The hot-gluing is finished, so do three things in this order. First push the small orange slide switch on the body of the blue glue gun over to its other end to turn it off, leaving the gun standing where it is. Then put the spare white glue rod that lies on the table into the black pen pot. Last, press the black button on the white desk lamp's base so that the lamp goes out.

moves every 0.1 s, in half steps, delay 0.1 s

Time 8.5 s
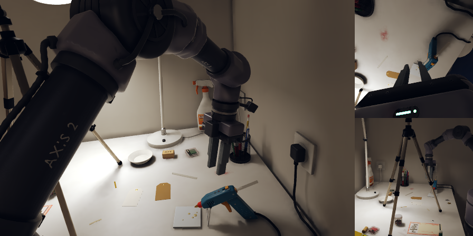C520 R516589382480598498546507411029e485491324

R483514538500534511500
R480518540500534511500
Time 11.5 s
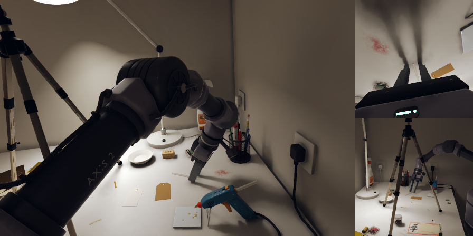C520 R500616414462591520453500412029e489517341

hold
hold
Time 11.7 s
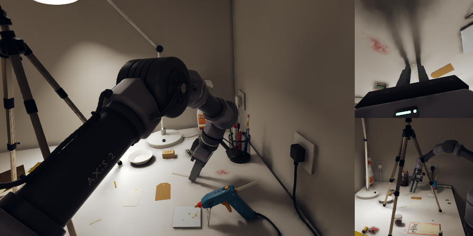C520 R500616414462591520453500412011e489517341

hold
R500498500
R500486500
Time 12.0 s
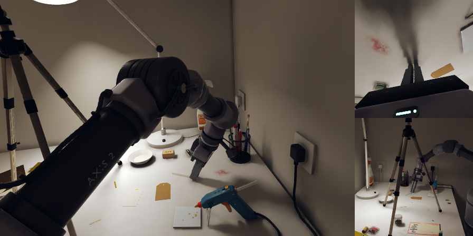C520 R500616414462591520453500412006e489517341

R500472500
R499452497
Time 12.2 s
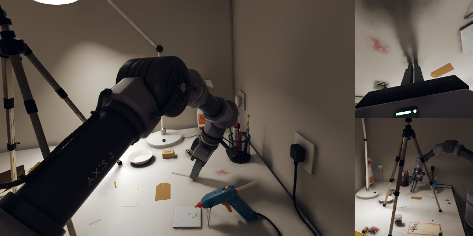C520 R500615414463591520453500412006e489516341

R498442499
R500462500
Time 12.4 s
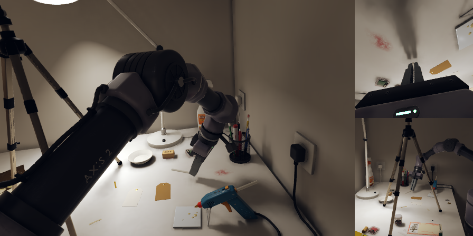C520 R500610414463591520453500412006e488513339

R500488500
hold
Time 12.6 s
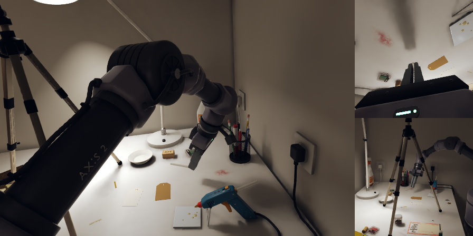C520 R500605414463591520453500412006e487510339

hold
R510488508500498494500
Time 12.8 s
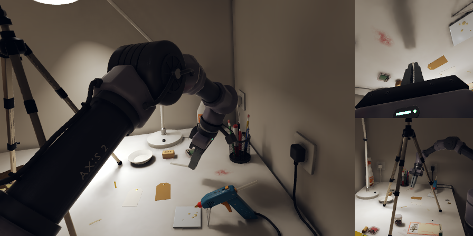C520 R500605414463591520453500412006e487510339

R520472514499494485500
R531458521499490476500
